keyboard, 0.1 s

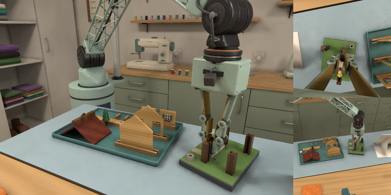R 186 314 511, 0 100 0, -72 0 69, 16. Base. Camera 382, 0 32 95, 100 0 0

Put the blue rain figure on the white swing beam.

> z13
